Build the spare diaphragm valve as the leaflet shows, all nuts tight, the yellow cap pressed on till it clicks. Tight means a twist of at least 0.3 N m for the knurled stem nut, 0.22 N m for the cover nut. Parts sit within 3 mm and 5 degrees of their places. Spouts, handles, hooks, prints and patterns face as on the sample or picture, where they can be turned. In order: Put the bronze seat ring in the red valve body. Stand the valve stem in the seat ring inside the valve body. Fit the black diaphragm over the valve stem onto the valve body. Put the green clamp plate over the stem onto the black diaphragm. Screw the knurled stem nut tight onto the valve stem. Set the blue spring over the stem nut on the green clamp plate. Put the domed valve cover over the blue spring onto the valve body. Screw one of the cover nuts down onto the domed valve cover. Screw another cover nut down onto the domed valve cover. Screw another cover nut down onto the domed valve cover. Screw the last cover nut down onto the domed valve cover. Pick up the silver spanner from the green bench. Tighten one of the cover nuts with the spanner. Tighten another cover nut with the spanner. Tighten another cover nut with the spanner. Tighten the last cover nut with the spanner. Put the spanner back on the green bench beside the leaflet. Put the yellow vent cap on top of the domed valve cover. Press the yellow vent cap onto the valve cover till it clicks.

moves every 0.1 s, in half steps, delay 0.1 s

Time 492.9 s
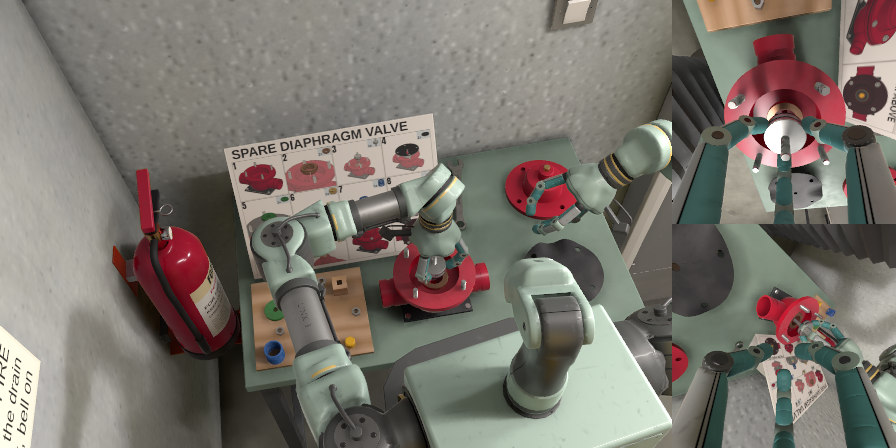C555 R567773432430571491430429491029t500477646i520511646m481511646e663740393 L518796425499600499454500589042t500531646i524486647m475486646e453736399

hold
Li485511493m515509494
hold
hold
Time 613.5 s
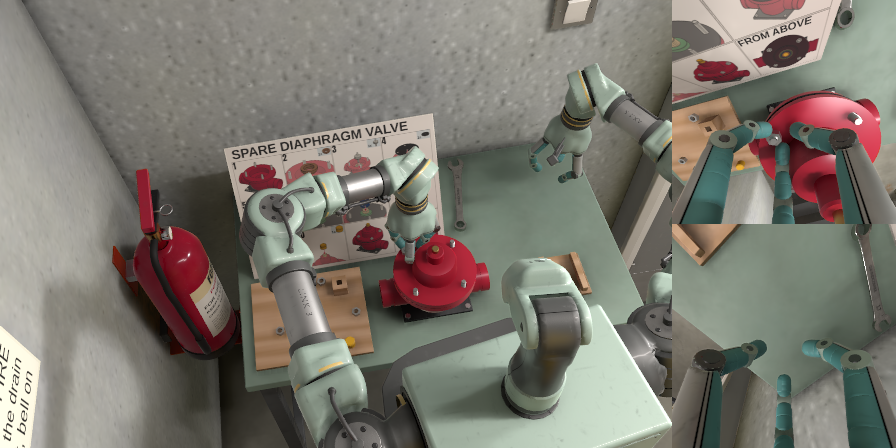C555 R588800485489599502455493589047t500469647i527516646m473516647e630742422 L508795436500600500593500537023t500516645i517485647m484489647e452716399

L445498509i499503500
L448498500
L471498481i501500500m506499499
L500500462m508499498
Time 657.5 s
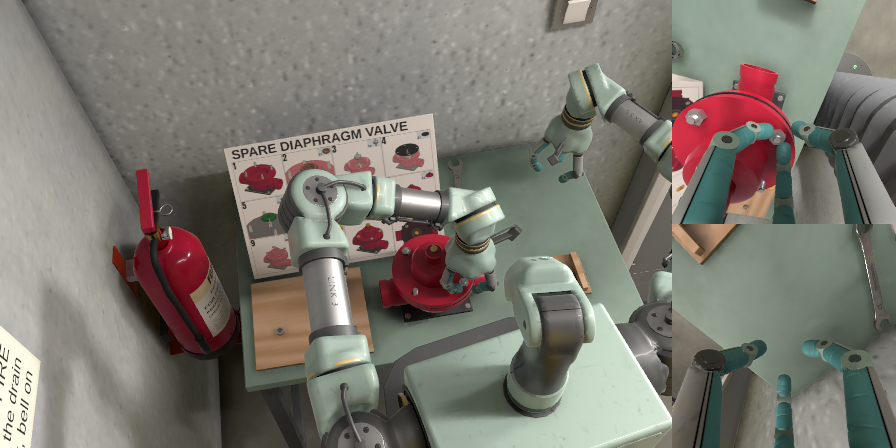C555 R588800485489599502455493589047t500469647i527516646m473516647e630742422 L533795414500600500580500440022t500518647i515486647m484490647e468711402

hold
Li499508498
hold
hold
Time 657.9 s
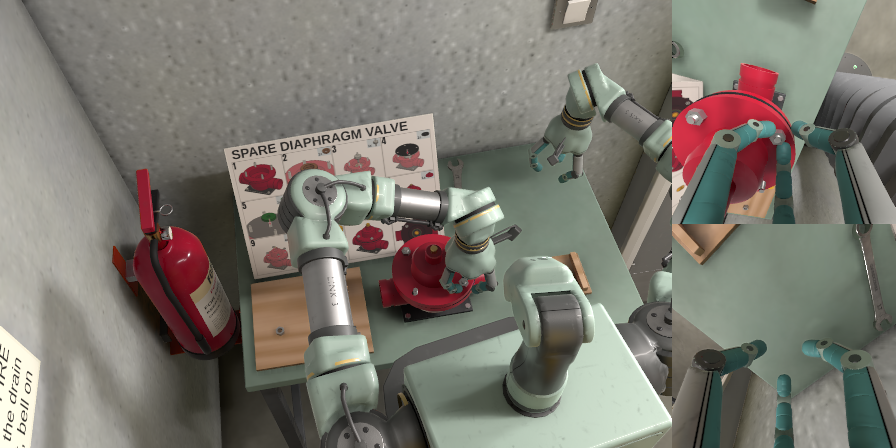C555 R588800485489599502455494589047t500469647i527516646m473516647e630742422 L533796414500600500580500440021t500518647i516491647m484490647e468711402

L501498504i498504498
L500498520
L493498537i498500499m500501499
L486498544i500497501m502500499
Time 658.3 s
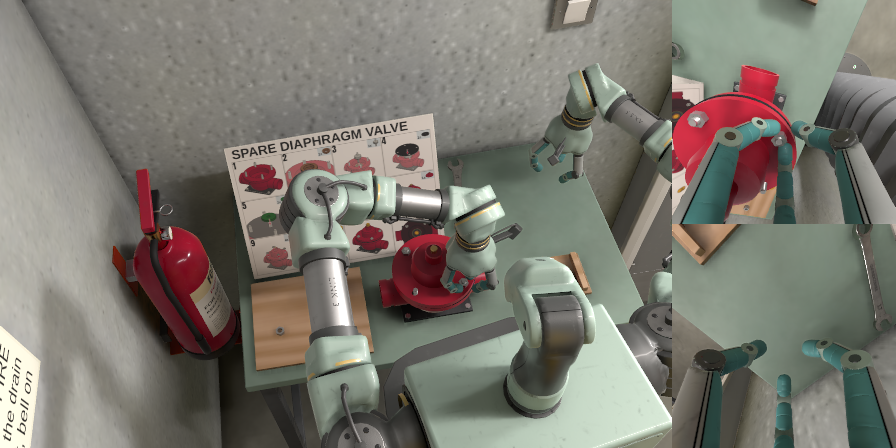C555 R588800485489599502455493589047t500469647i527516646m473516647e630742422 L533795415500600499580499440021t500518647i515495645m480493647e469711402

L477500522i501496502m505499499
L471500489i501496501m507499498
L463498461m506498499
L460498452m504496500
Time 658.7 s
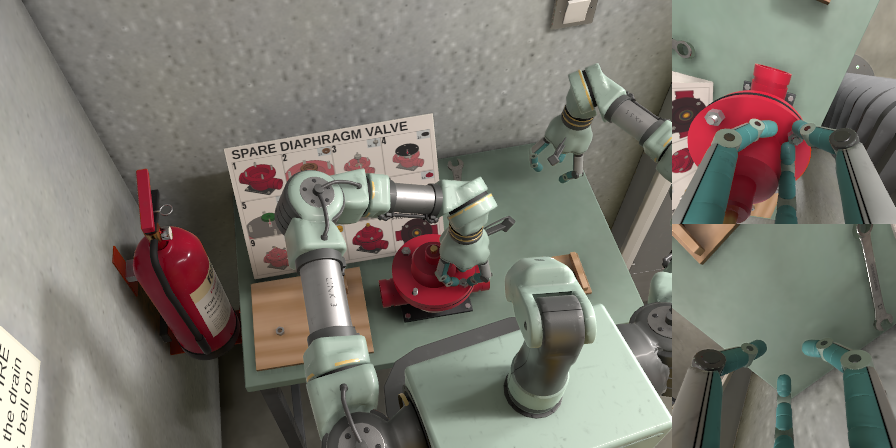C555 R588800485489599501455494589047t500469647i527516646m473516647e630742422 L530796418501600500580499440021t500521648i516491646m483495646e467711402

L483498461t500496498m502497500
L518498478t500495498m500498501
L546498484i495498500m499499501
L554498490t500499500i495499499m498500501
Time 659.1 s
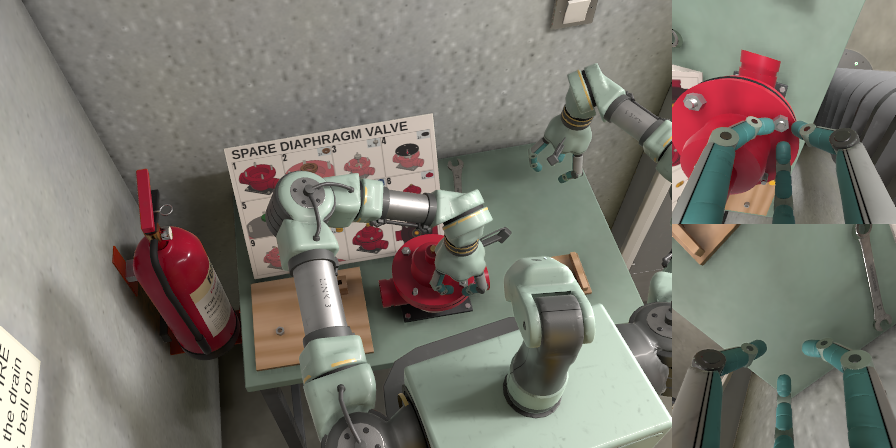C555 R588800485489599502455493589047t500469647i527516646m473516647e630742422 L529796413501600500580500440022t500518646i518489647m485491646e464710401

L535498505t500501500i497504499
L508500523i498509499m499500500
L485500542i497507499
L475498549i500503499
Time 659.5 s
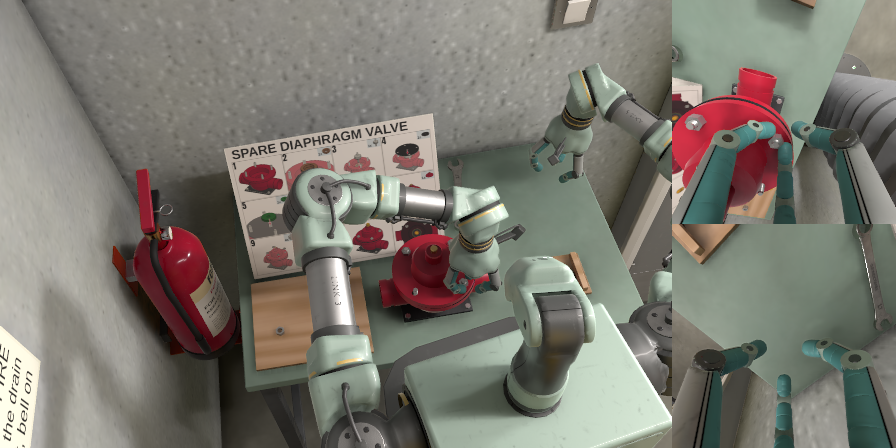C555 R589800485488599502455493589047t500469647i527516646m473516647e630742422 L534796415500600499580499440021t500518646i515490647m481493647e470711403

L470498526i501500500m504497499
L466500494
L464500462m507497499
L463498452m504495500
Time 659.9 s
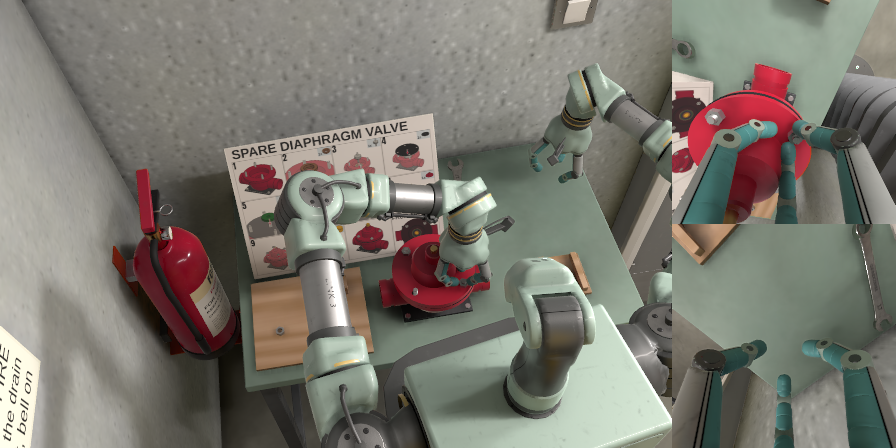C555 R588800485489599501455494589047t500469647i527516646m473516647e630742422 L530796418501600500580499440022t500522647i515491646m483495646e467711402

L484498460t500495498i501500500m502496500
L518498475t500494498m499499500
L544498483t500497500
L553498489t500500501i495499499
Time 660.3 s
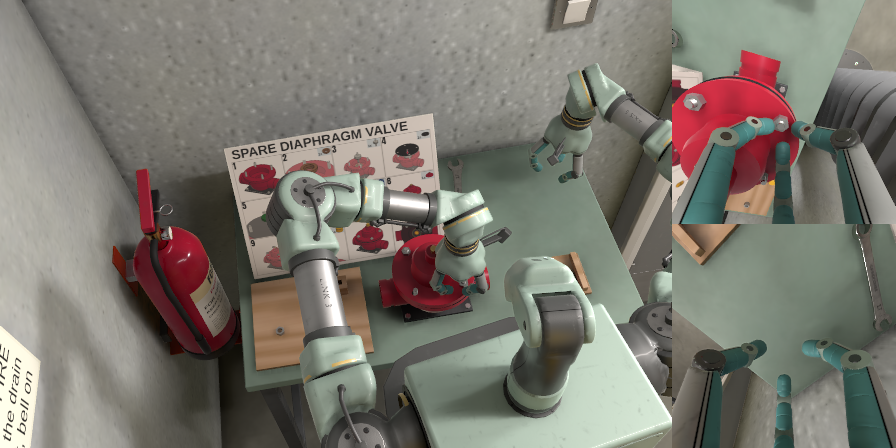C555 R588800485489599502455493589047t500469647i527516646m473516647e630742422 L529796413501600500580500440022t500518646i518488647m485490646e464710401

L535498505i497504499
L509500524t500501500i496507499
L485500542i496507499
L475498549i500505499m501500500
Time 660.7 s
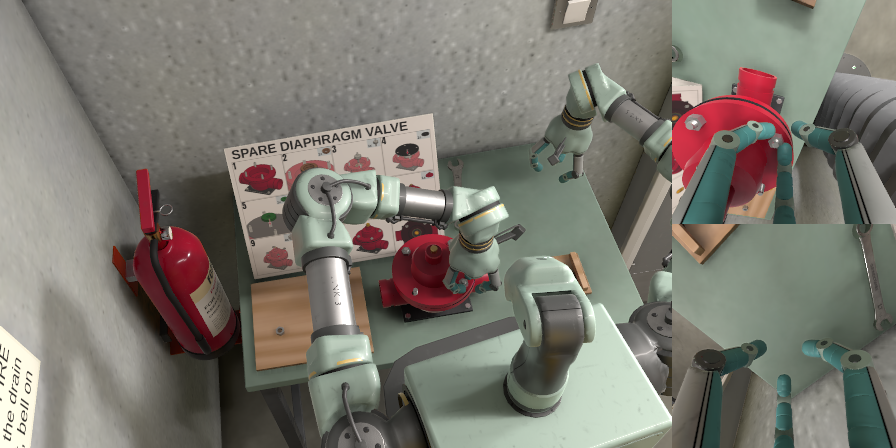C555 R588800485488599502455493589047t500469647i527516646m473516647e630742422 L534796415500600499580499440021t500518647i514489646m481493646e470711403

L468498525i502502500m504498500
L468498492m507498499e468506495
L464498462i502499501m506497500
L463498452m504495500
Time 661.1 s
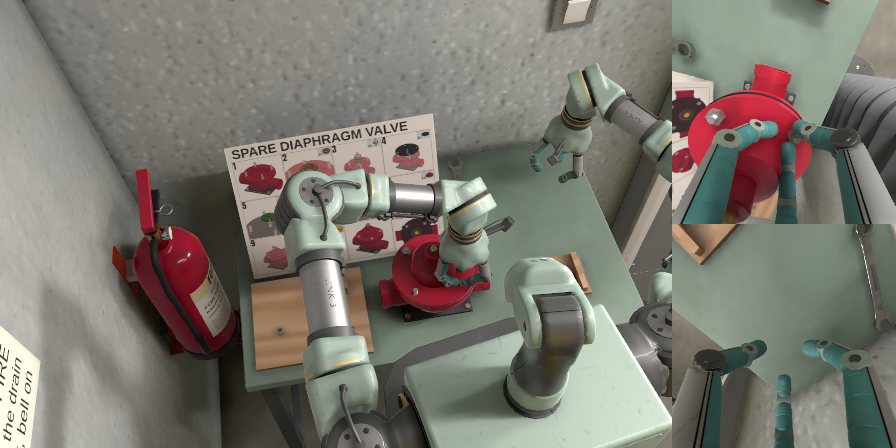C555 R588800485489599501455494589047t500469647i527516646m473516647e630742422 L530795418501600500580499440022t500522648i515492646m483495646e467711402

L484498460t500495498i501499500m502496500
L518498475t500494498m500499500
L544500483i496498499m499500500
L554500490t500500501i495499499
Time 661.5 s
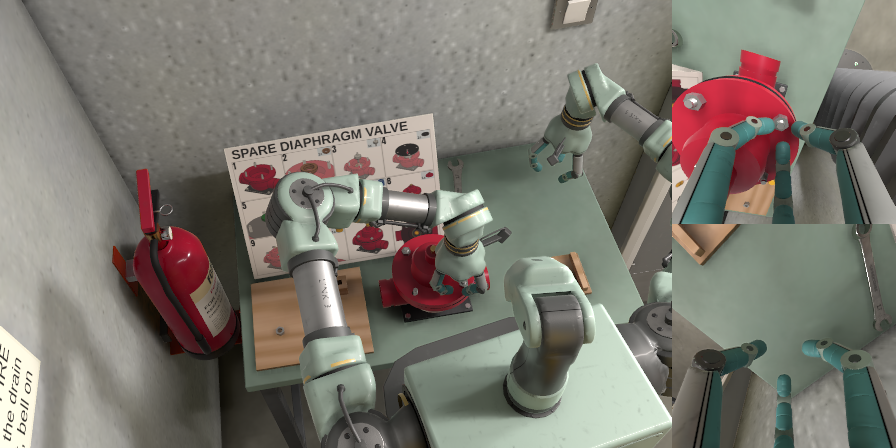C555 R588800485489599502455493589047t500469647i527516646m473516647e630742422 L529795413501600500580500440022t500518646i519488647m485490646e463711401

L535498505t500501500i497504499m499500500
L509500524t500501500i496507498
L485500542i497506499
L475498546i500503500
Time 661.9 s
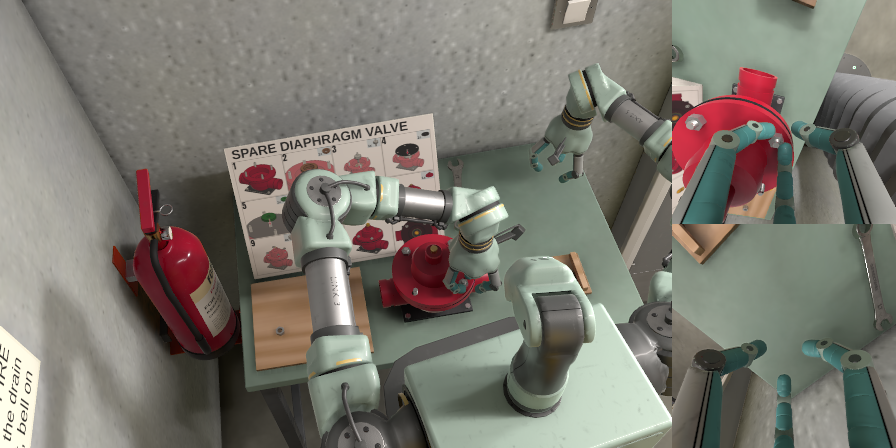C555 R588800485488599502455493589047t500469647i527516646m473516647e630742422 L534796415500600499580499440021t500518646i514489646m481493647e469711403

L470498523i502502501m504498500
L468500492m509495499
L464500462
L463498452i501500500m504495500
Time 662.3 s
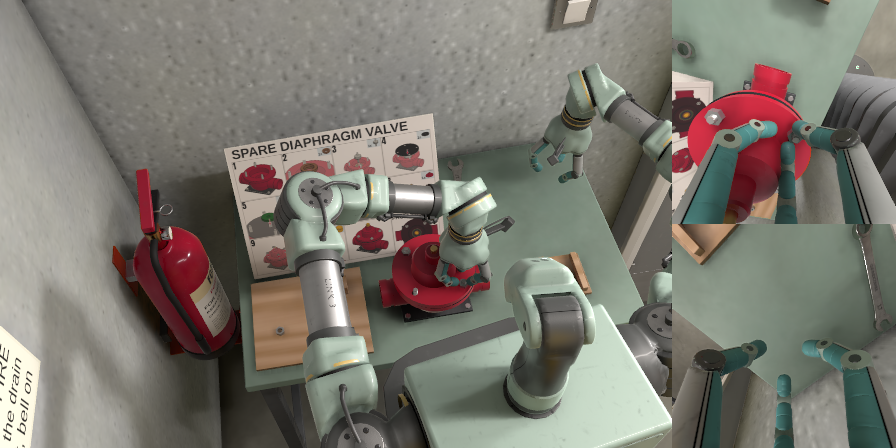C555 R588800485489599501455494589047t500469647i527516646m473516647e630742422 L531796419501600500580499440021t500520647i515491647m483495646e466711402

L483498461m501497500
L516498476t500494499i499498500m499499501
L534500492t500498499i496498499m498500500
L535500499i495499499m498501500
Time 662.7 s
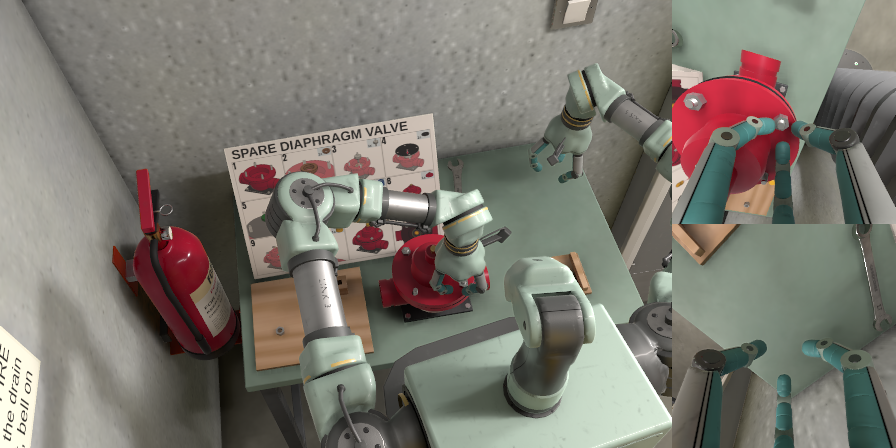C555 R588800485489599502455493589047t500469647i527516646m473516647e630742422 L529795413501600500580499440022t500518647i518489647m485490646e463711401

L525498501t500501500
Li499504499
Li499505499
Li499505499
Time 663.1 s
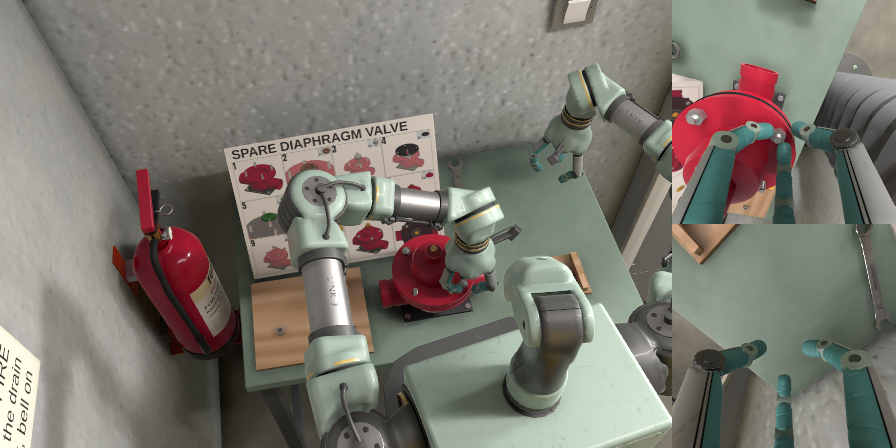C555 R588800485489599501455493589047t500469647i527516646m473516647e630742422 L533796414500600500580500440022t500518646i515487647m484491646e468711402

Li499506499
hold
L499498496i498504499
L500498503i498502499
L501498513
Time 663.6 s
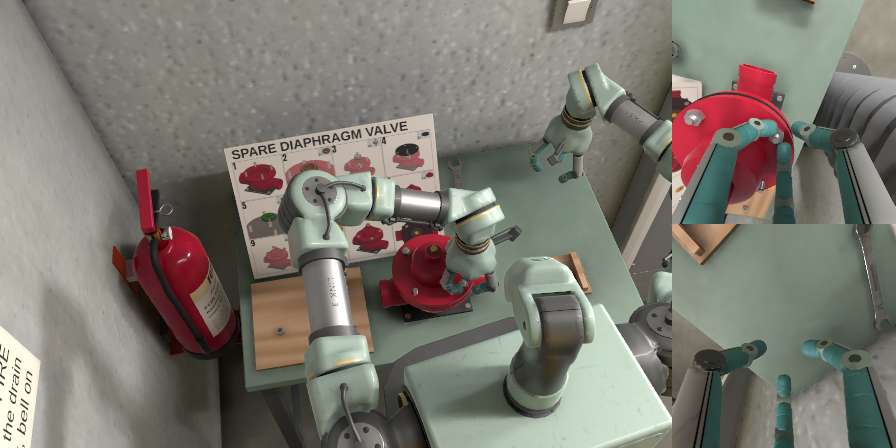C555 R588800485489599502455494589047t500469647i527516646m473516647e630742422 L533796414501600500580499440021t500518646i516492646m484491646e468711402

L496498528
L489498541i500498500
L481498532i501497501m504498500
L473498504m506498499
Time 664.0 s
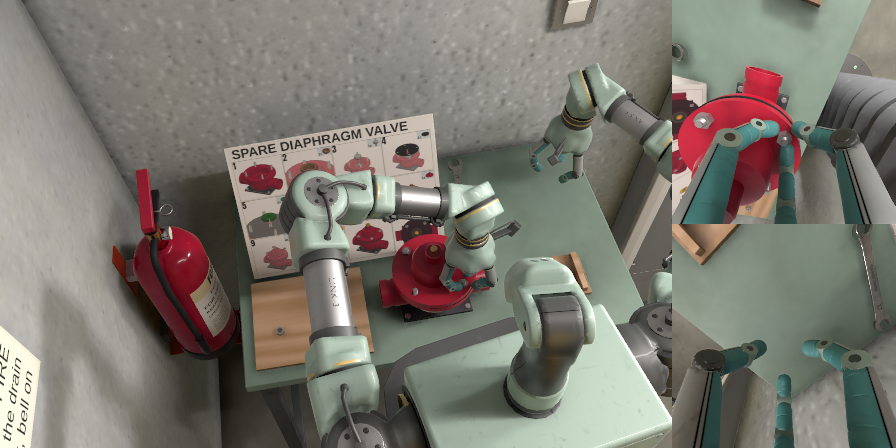C555 R588800485489599502455493589047t500469647i527516646m473516647e630742422 L533796417500600499580499440022t500518646i515493646m479493647e468711402

L467500471m506498499
L459498457m505496500
L470500457m503496500
L501500472t500495499m500499500
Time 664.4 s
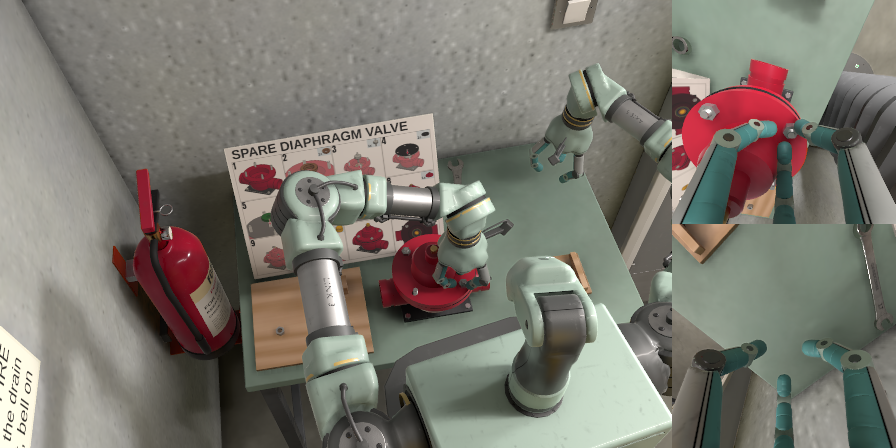C555 R589800485488599501455494589047t500469647i527516646m473516647e630742422 L529795416501600500580499440022t500522648i516491647m485491646e464711401

L527500485m498500500
L538500497t500499500i494498499m498501500
L533500499t500501500
L521498499t500501500i497504499
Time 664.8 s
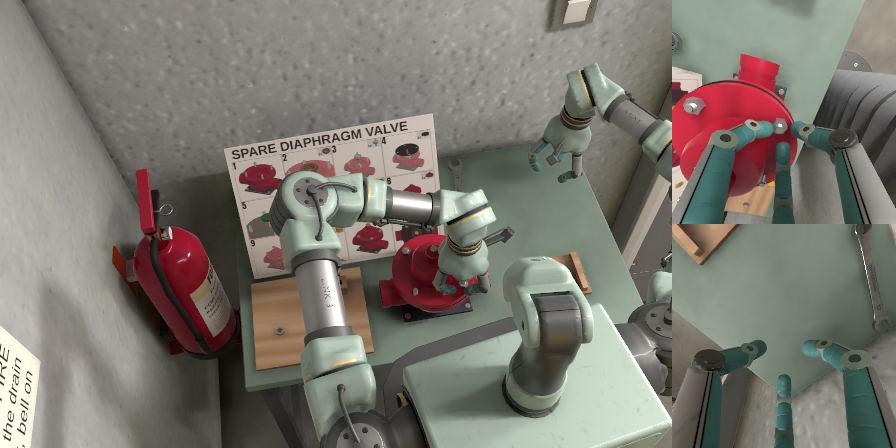C555 R588800485489599502455494589047t500469647i527516646m473516647e630742422 L530796413500600500580500440022t500518647i516485647m485490646e466711402

hold
Li498506499
Li499506499
Li499507499
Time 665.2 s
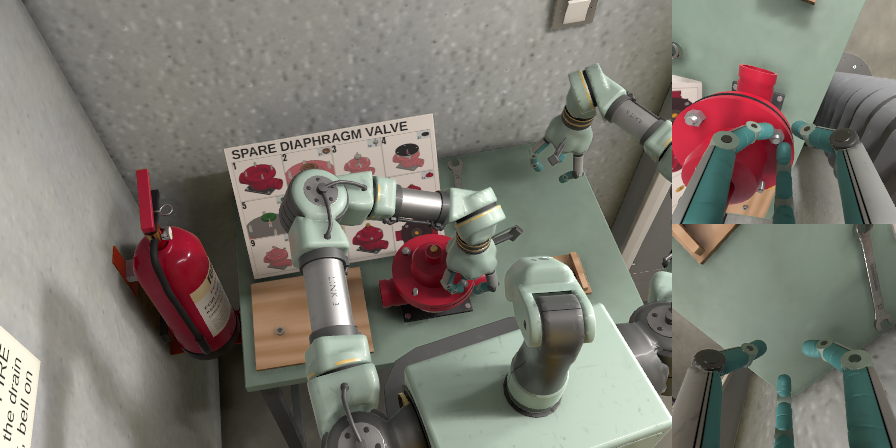C555 R588800485489599502455493589047t500469647i527516646m473516647e630742422 L533796414500600500580500440022t500519647i515487647m484491646e468711402

L499488496t500502500i501505498m498499500
L499468496
L497436497i500502499
L490404498i501498501
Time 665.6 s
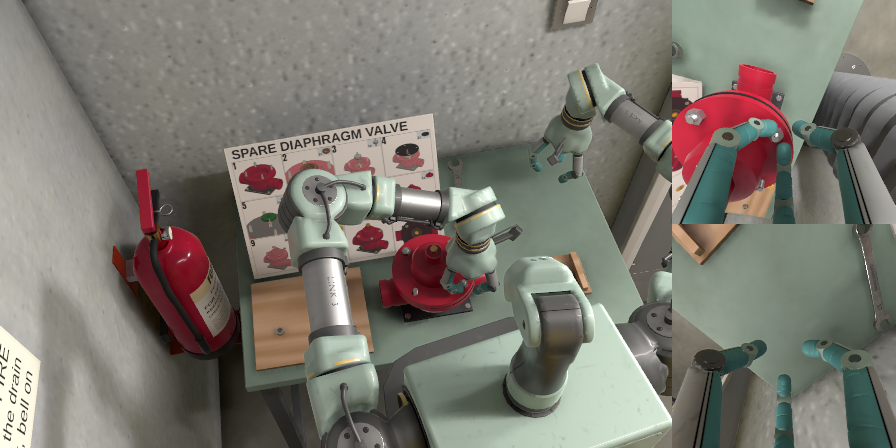C555 R588800485489599502455494589047t500469647i527516646m473516647e630742422 L533794413501600499580499440022t500520647i517493646m483490646e468710402

L472390496500502500500i501497501
L442396494500504500500i501497501
L410422492500506500500
L383458490500506500500
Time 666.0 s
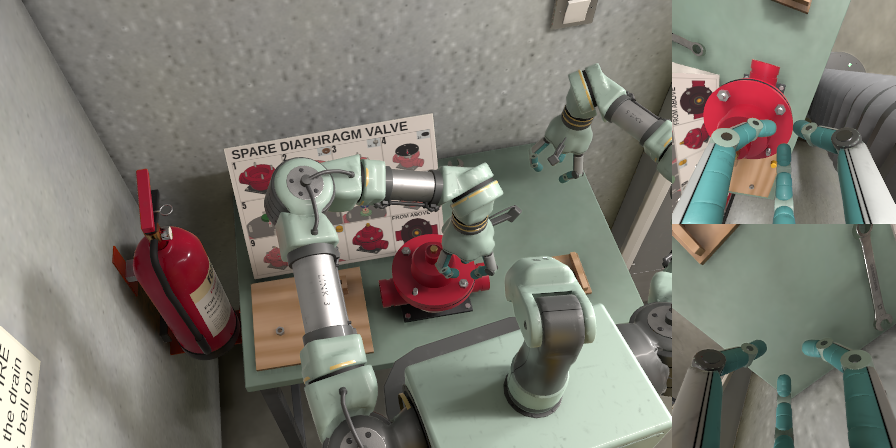C555 R588800485489599502455493589047t500469647i527516646m473516647e630742422 L529777413501600500579499439024t500521647i517491646m482490646e463698398

L369484490500506500500
L363498490500506500500
L363498490501508501500
L364498488
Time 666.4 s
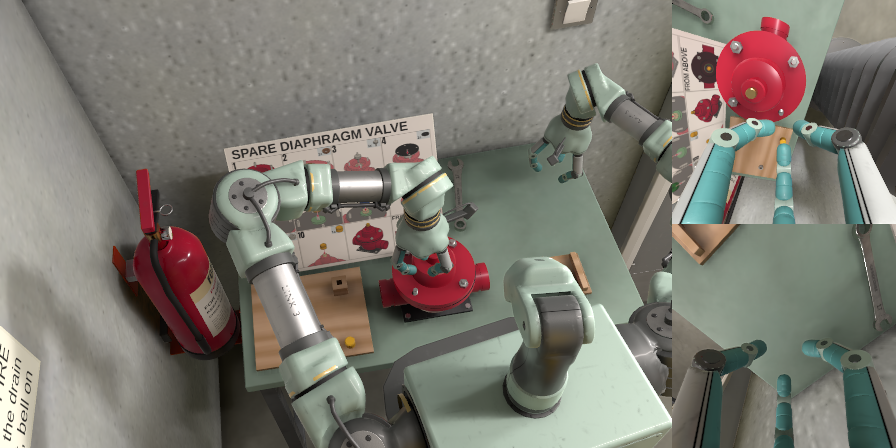C555 R588800485489599502455494589047t500469647i527516646m473516647e630742422 L508772412501600500577499436025t500521647i518490647m482490646e443694390

L366498487499506501500
L366498487499506501500
L364496488500508500500
L363498490
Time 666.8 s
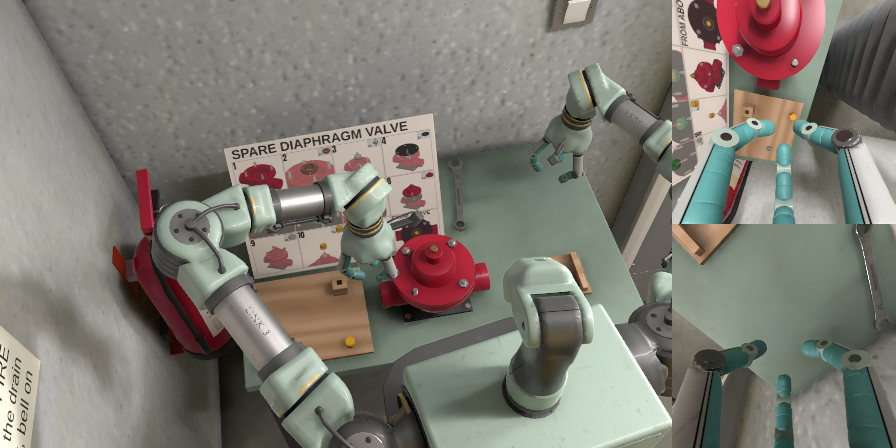C555 R588800485489599502455493589047t500469647i527516646m473516647e630742422 L485772410501600500574499433025t500521647i518490647m482490646e425694377

L363498490500506500500
L363498490500506503500
L367504488500508503500
L372516490
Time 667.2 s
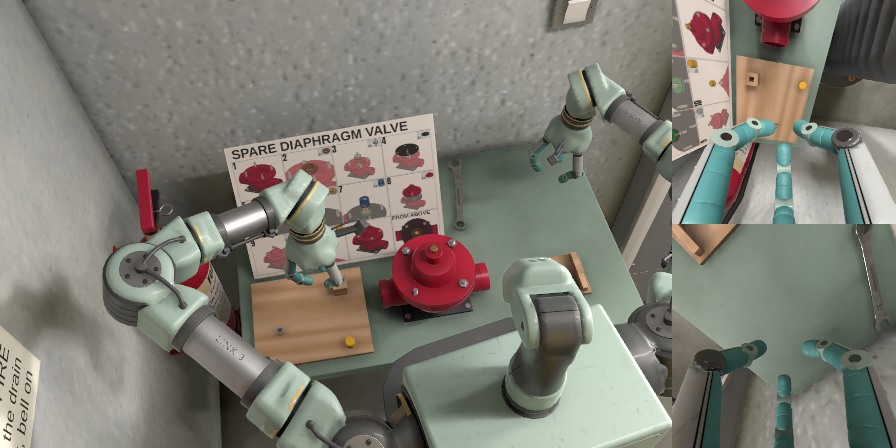C555 R588800485489599502455493589047t500469647i527516646m473516647e630742422 L461772409501600500572499430025t500521647i518490647m482490646e411695361

L391542490500506500500
L418578492500506500500
L448610494500508500500
L470626498500508503500
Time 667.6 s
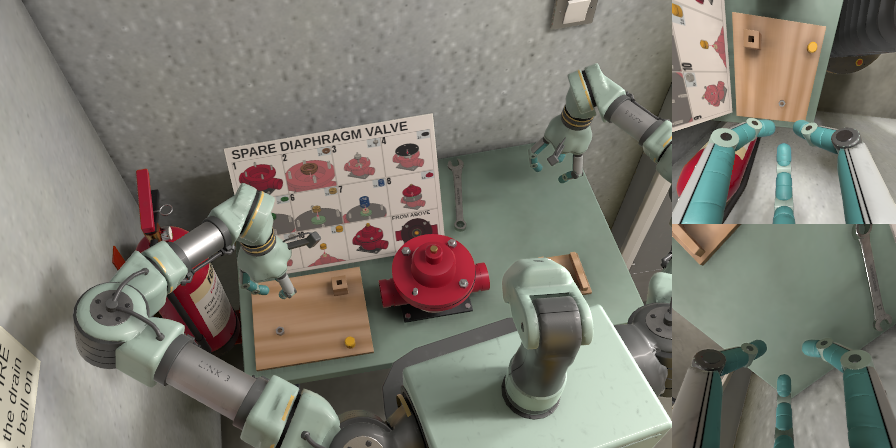C555 R588800485489599502455493589047t500469647i527516646m473516647e630742422 L441779407501600500569499428025t500521647i518490647m482490646e403701350

L484630498
L492630497501504501500
L496616496
L497592497
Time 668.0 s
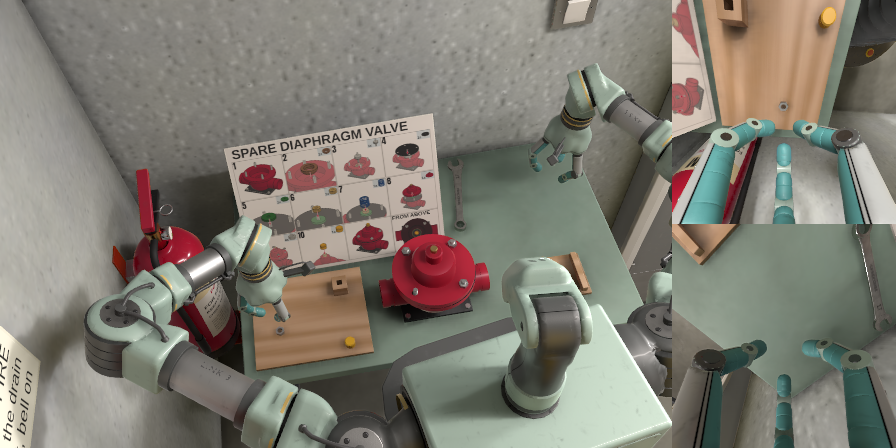C555 R588800485489599502455494589047t500469647i527516646m473516647e630742422 L437801407500600499566499425025t500521647i518490647m482490646e402713353

L500558497
L501528499
hold
hold
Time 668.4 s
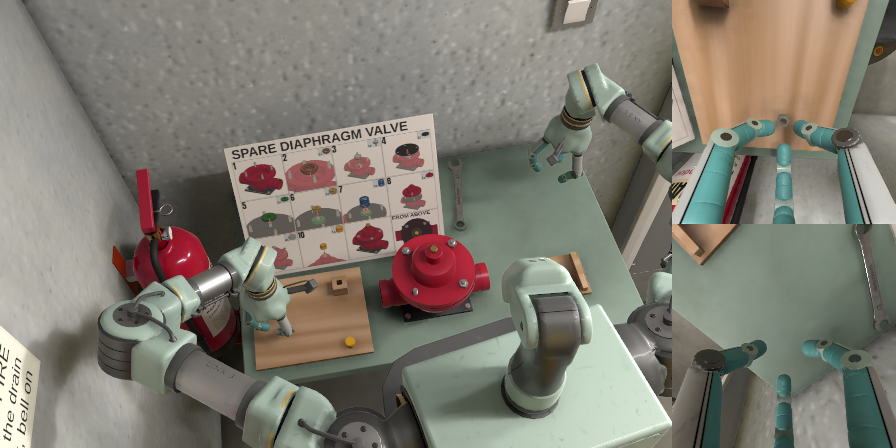C555 R588800485489599502455494589047t500469647i527516646m473516647e630742422 L436815407500600500566500425025t500521647i518490647m482490646e402721356

hold
hold
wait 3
L503510497
L503524497
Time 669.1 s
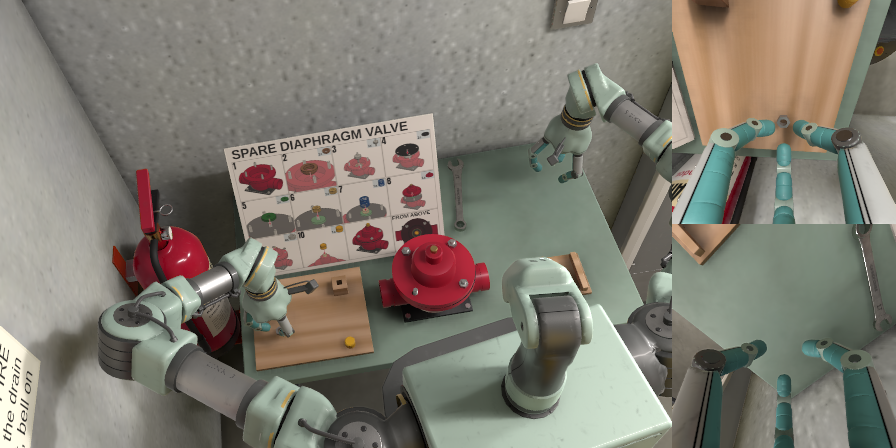C555 R588800485489599502455494589047t500469647i527516646m473516647e630742422 L436815407500600500566500425025t500521647i518490647m482490646e402721356

L503532497
L501528499500502500500
L501516499
hold
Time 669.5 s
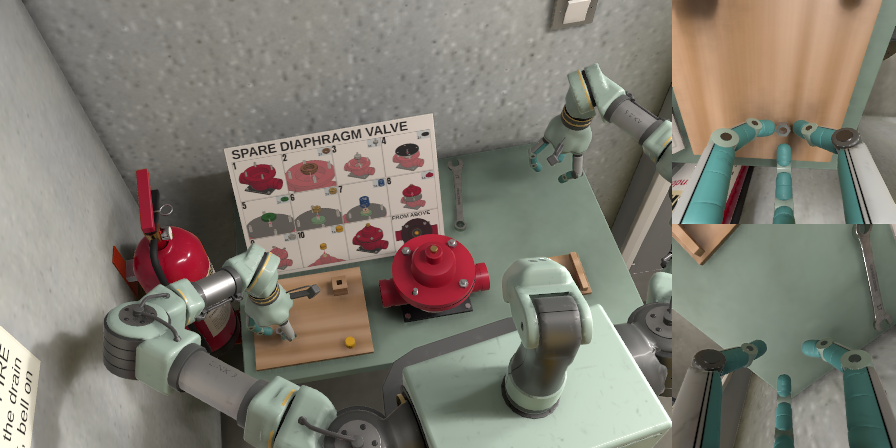C555 R588800485489599502455494589047t500469647i527516646m473516647e630742422 L437819407500600500566500425025t500521647i518490647m482490646e403724357

L500500497500500500500
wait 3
Lt500496500i496502500m503502500
Lt500495500m504502500
Lt500495500i495503500m504502500
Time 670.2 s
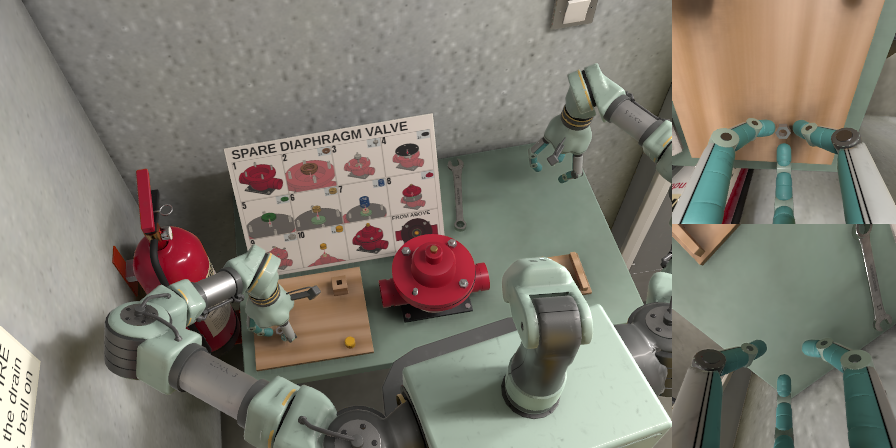C555 R588800485489599502455494589047t500469647i527516646m473516647e630742422 L437821407500600500565500424023t500520647i517490647m483490646e403724357

Lt500495500i495503500m504502500
Lt500495500i495503500m504502500
Lt500495500i495503500m504503500
Lt500500499i499500500m504503500
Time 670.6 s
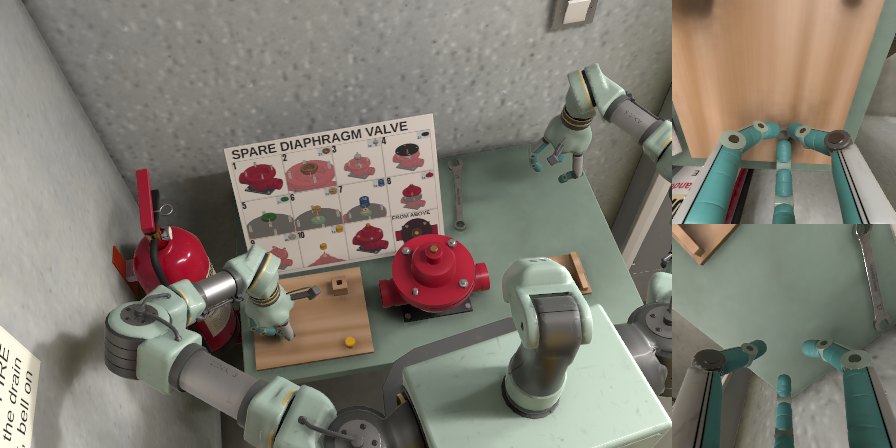C555 R588800485489599502455494589047t500469647i527516646m473516647e630742422 L437821407500600500565500424011t500513647i512493647m488493647e403724357

Lt500497498i496503497m503502498
Lt500494497i492505495m506503496
hold
Lm505503497
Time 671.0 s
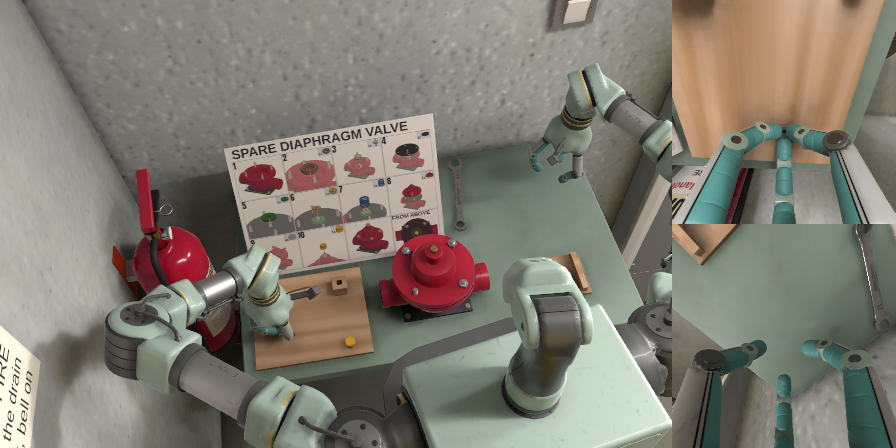C555 R588800485489599502455493589047t500469647i527516646m473516647e630742422 L437820407500600500565500424007t500512646i510494646m490494646e403724357

Lt500496498i494503497m505503497
Li493504496m506503496
Lt500495498m507504496
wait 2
L500492497
L500478497
L501450499t500496498i494503497m505503497
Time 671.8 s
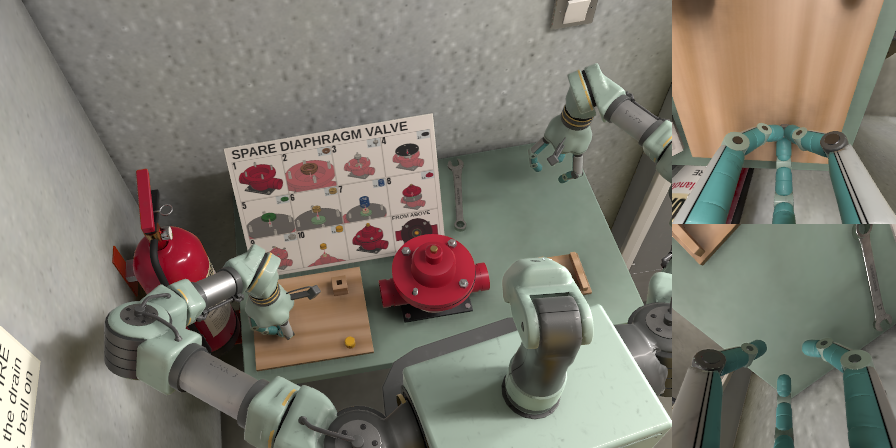C555 R588800485489599502455493589047t500469647i527516646m473516647e630742422 L437820407500600500565500424002t500509645i508496645m491495645e403724357

L503420497t500497499i495503498m504502498e499450493
L506392497
L509376497500504500500
L516370499500522500500
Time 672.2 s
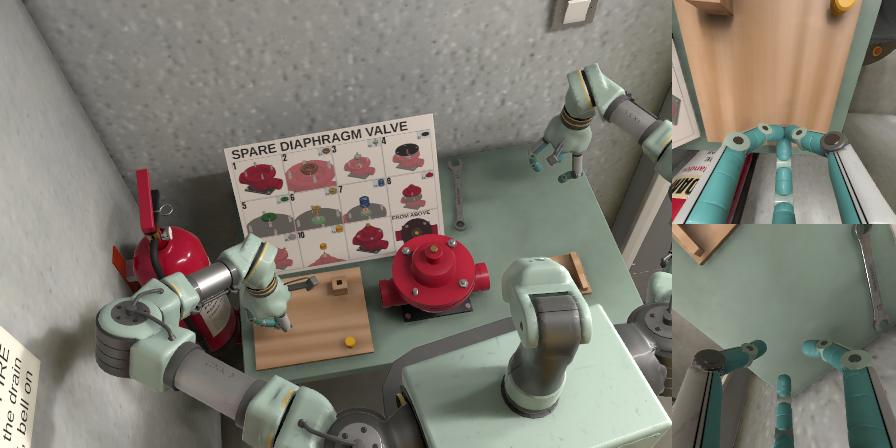C555 R588800485489599502455494589047t500469647i527516646m473516647e630742422 L437809407500600500565500424002t500509646i507496646m491495645e402717355

L528372501500542500500t500497497i495503496m505503497
L551390501500556500500t500496497i494504496m506503497
L576412505500562500500t500495497i493504495m507504496
L603448504499562501500t500496498i494503496m505503497
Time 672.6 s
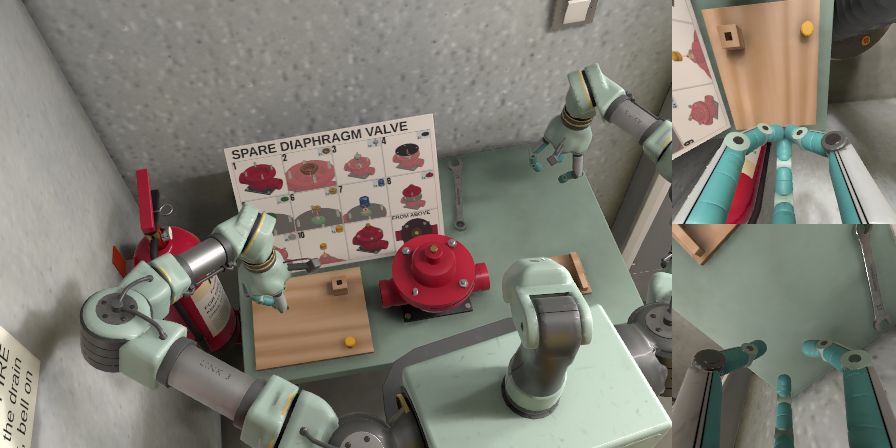C555 R588800485489599502455493589047t500469647i527516646m473516647e630742422 L441787407501600500549500413003t500509645i507496645m491495645e403704353

L619474506499562501500t500497499i496502497m504502498
L629494505499560501500
L630498506499560499500
L631500505500560497500
